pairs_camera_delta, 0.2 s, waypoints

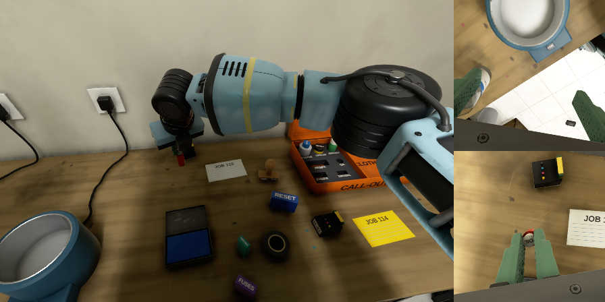R -129 -6 548, -19 45 87, 86 -35 37, 13. L -409 134 239, 0 73 68, 76 44 -47, 110. Base. Head -9 43. Camera 1312, 0 -73 -68

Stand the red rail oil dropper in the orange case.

R: position x=+30 y=-19 z=-13 rotation rx=-0.2 ry=+1.1 rz=+1.1 grip=-2 | L: position x=+0 y=+0 z=+0
